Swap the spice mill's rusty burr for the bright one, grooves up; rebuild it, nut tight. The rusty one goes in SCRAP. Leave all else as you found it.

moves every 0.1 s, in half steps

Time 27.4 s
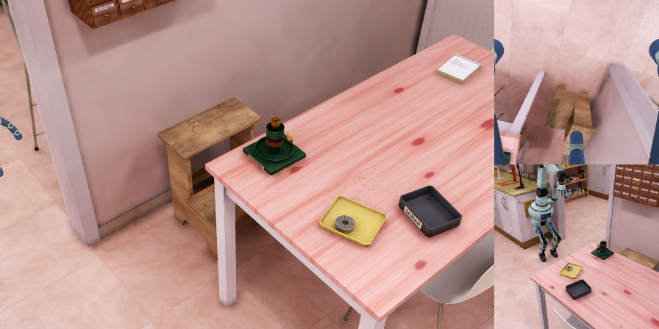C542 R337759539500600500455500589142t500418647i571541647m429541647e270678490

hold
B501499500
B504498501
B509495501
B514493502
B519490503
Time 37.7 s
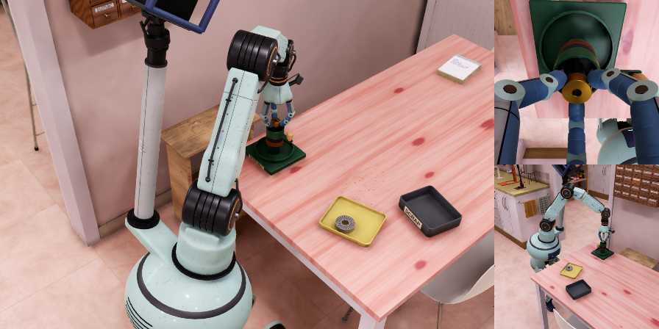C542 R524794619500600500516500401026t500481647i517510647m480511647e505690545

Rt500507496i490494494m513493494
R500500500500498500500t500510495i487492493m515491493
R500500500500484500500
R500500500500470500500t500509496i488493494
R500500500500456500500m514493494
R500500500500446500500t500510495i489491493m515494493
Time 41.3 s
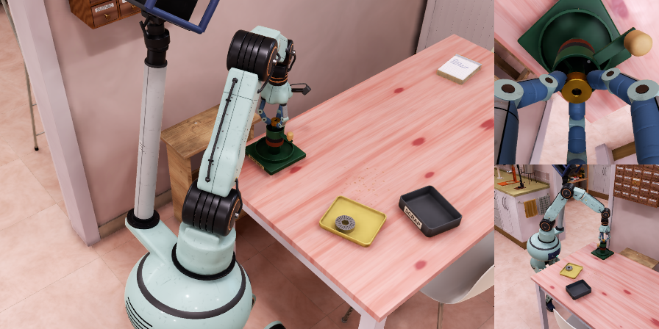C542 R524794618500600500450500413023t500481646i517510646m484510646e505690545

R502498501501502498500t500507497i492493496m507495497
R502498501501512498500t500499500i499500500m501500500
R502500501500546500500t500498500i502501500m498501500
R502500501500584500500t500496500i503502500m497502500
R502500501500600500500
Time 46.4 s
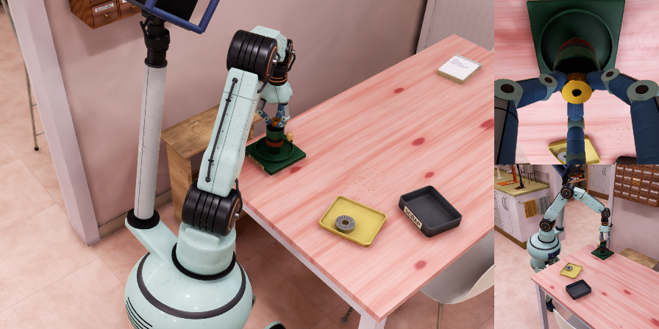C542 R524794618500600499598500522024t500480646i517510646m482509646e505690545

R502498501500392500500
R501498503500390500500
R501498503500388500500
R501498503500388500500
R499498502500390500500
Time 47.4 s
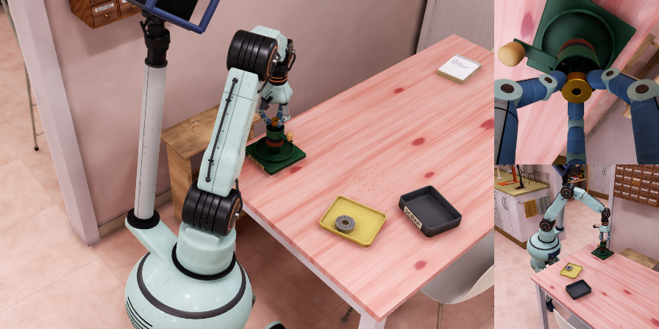C542 R524794618500600500435501576024t500480646i518509646m483509646e505690545

R500498500500390500500
R500498500500390500500
R500498500500388500500
R500498500500388500500
R500498500500392500500
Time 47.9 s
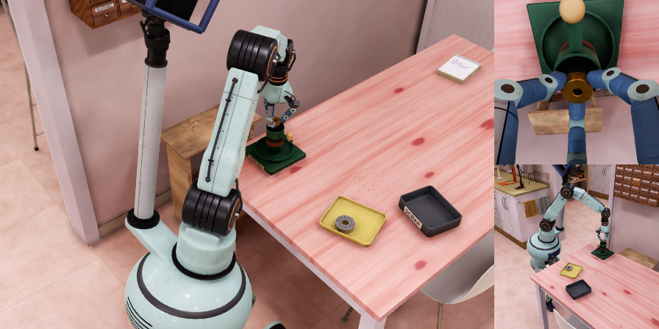C542 R524794619500600500401500483024t500481646i518510646m483510646e505690545

R500498500500390500500
R500498500500390500500
R500498500500398500500
R500498500500436500500
R501498498500478500500
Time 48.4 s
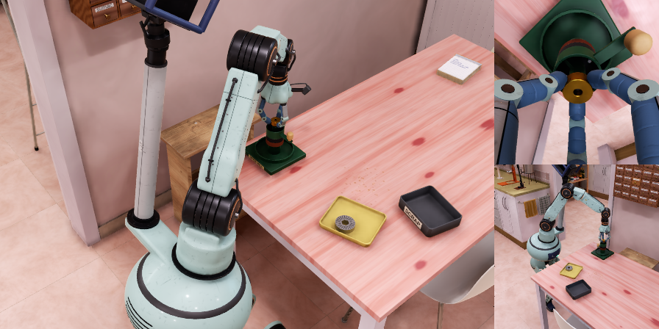C542 R524794619500600500451500413024t500481646i518510646m483510646e505690545

Rt500504498i492494496m509498497
Ri491494496
Ri493495497m507499498
R502500501500502500500t500502499i497498499m503499499
R502500501500510500500t500499500i501501500m499500500
R500500500500546500500t500497500i503502500m498501500
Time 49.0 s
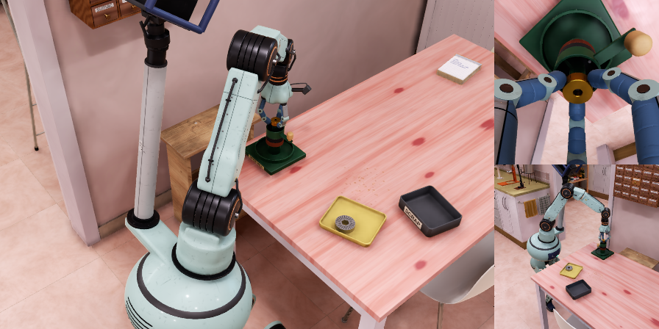C542 R524793619500600500446500416027t500479646i519510647m481511647e505690545

R500500500500584500500t500497500m497501499
R500500500500600500500t500498500m498501499
R500500500500602500500t500498500i501501500m498501500
R500500500500604500500
R500500500500604500500i501501500
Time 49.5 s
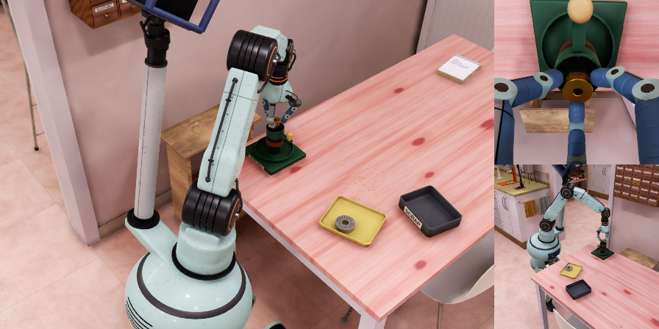C542 R524793619500600500400500494033t500476646i521512647m479512646e505690545

R500500500500602500500t500499501
R500500500500604500500m499500500
R500500500500604500500
R500500500500604500500
R500500500500602500500
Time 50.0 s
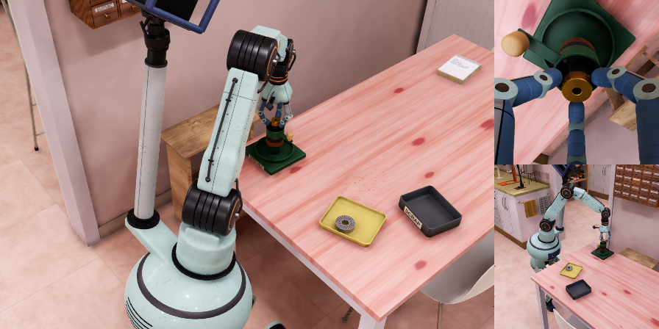C542 R524793619500600500439500579034t500475647i522513647m478512646e505690545

R500500500500602500500
R500500500500604500500
R500500500500604500500
R500500500500604500500
R500500500500602500500
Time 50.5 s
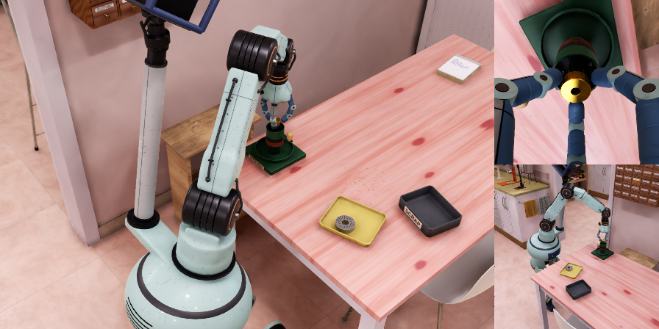C542 R524793619500600499531500595034t500475647i522513647m478512646e505690545

R500500500501604498500
R500500500503604499500
R500500500502602501500
R501500498500602500500
R500500500500604500500
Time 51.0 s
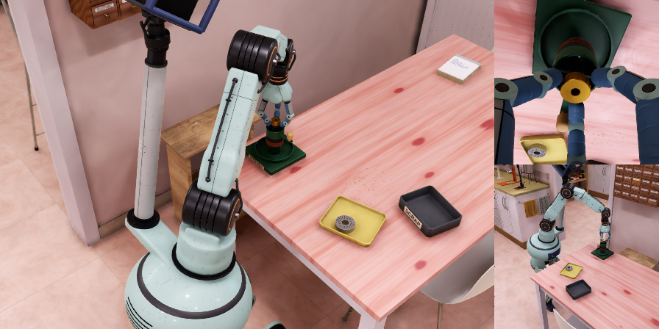C542 R524793619500600500596500528034t500475647i522513647m478512646e505690545

R500500500500602500500
R500500500500604500500
R500500500500604500500
R500500500503604499500
R500500500501604498500
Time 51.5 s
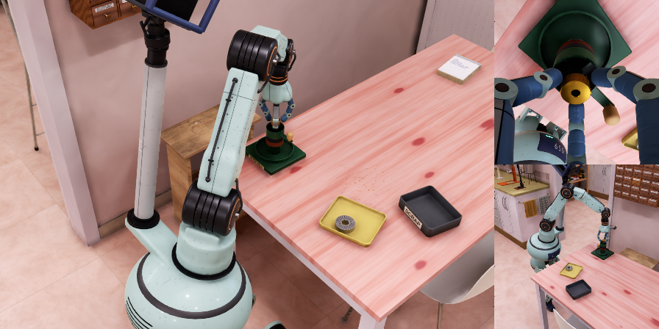C542 R524793619500600500577500436034t500475647i522513647m478512646e505690545

R498500499500602500500
R500500500500604500500
R500500500500604500500
R500500500500596500500
R500500500500560500500
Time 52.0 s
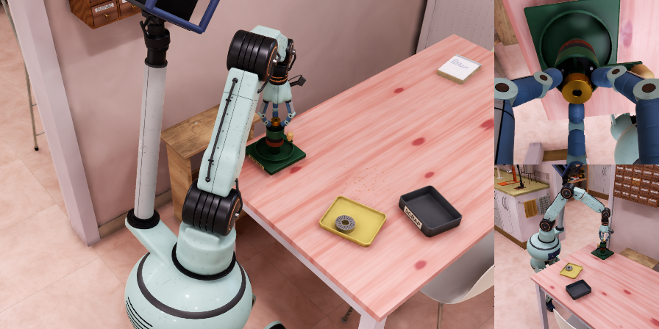C542 R524793619500600500496500400034t500475647i522513647m478512646e505690545

hold
hold
hold
Rt500506500i496497500m504498500
R500500500501496498500
R500500500500490500500t500506500i496497500m504498500
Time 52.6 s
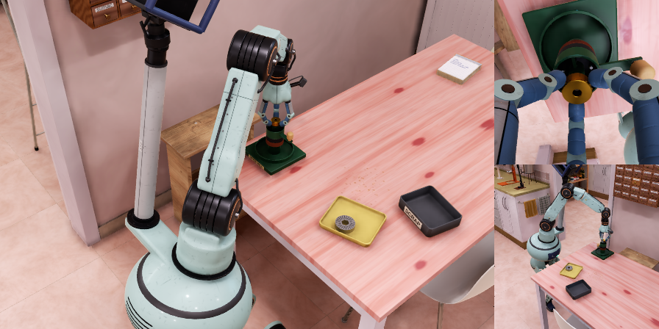C542 R524793619501600500495500400027t500480647i519511647m481511646e505690545

R500500500500478500500i495498500m504498500
R500500500500444500500t500503499i497499499m502499499
R498500499500410500500t500506497i494497497m507497497
R500500500500394500500t500508496i492495495m510495495
R501500498500390500500t500509496i491494495m511495495
